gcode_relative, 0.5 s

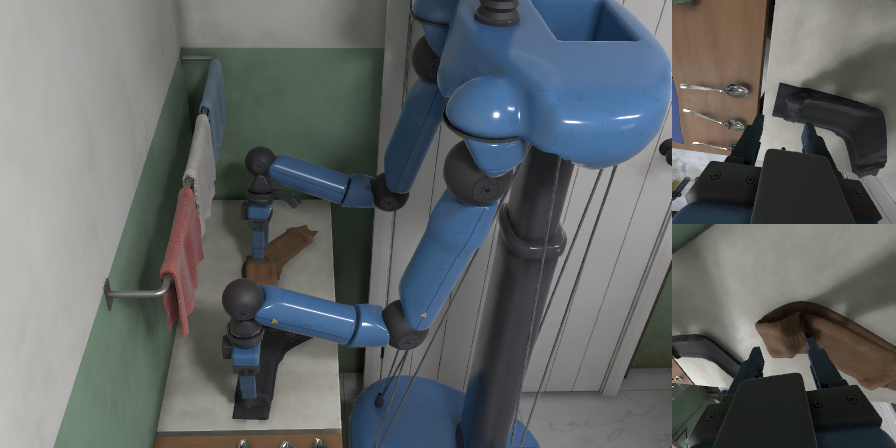R 479 -194 858, 3 31 -95, -9 -95 -31, 62. L 479 248 884, 0 0 -100, 0 -100 0, 55. Base. Camera 364 1187 2014, -4 -79 -62, -100 4 2

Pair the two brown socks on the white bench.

T1 G91 G1 X0.0 Y15.4 Z-5.6 A-18.7 B2.1 C-4.7 S71.9
